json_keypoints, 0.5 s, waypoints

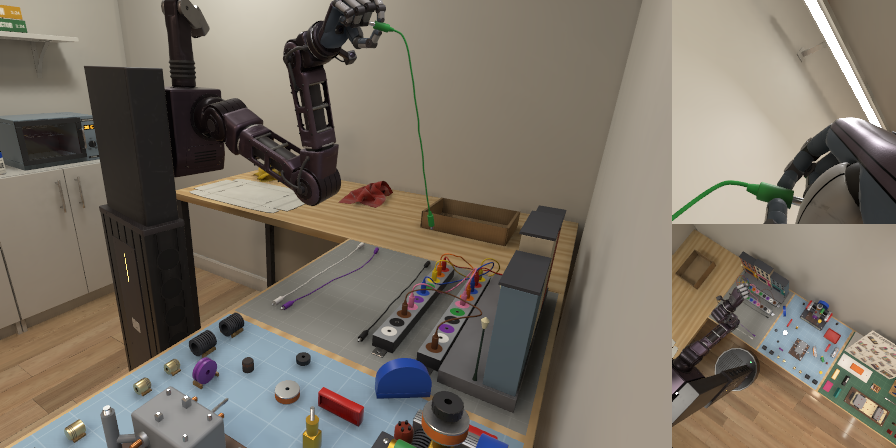R 22 -656 560, -15 -94 -30, -13 -28 95, 2, tips 16 28 90, 16 48 92, 5 38 53, -8 36 47, -18 35 43. Base. Camera -545 -1061 490, 71 61 -35, 66 -75 3
{"arm": {"points": [40.2, -542.8, 596.1, 23.6, -652.6, 549.5, 20.8, -659.0, 570.7], "thumb": [15.8, 27.8, 90.4], "index": [15.6, 47.9, 92.3], "middle": [5.5, 37.6, 53.0], "ring": [-8.5, 35.8, 47.2], "little": [-18.4, 35.4, 43.0]}, "base": [0.0, 0.0, 0.000]}

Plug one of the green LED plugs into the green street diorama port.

{"arm": {"points": [34.8, -545.3, 595.1, 18.4, -655.5, 549.3, 15.8, -661.2, 568.3], "thumb": [16.7, 33.6, 87.8], "index": [16.6, 42.9, 88.3], "middle": [5.5, 37.6, 52.9], "ring": [-8.6, 35.9, 47.0], "little": [-18.4, 34.4, 43.0]}, "base": [22.8, 8.9, 0.042]}
